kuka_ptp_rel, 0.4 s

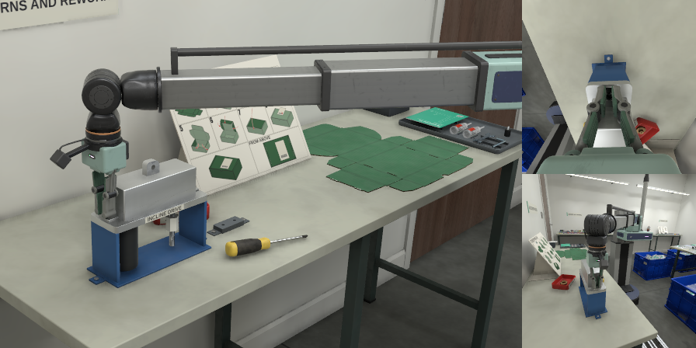R joints 39 88 273 273 0 -88 141, 834 -629 930, 0 0 -100, 0 -100 0, 9. Torso joints 704. Camera 1678 520 1581, -69 -62 -38, -68 73 5

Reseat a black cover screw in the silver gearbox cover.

PTP_REL {A1 0.00, A2 -0.15, A3 0.1, A4 0.1, A5 0.00, A6 0.14, A7 0.00}
GRIP(0.0)
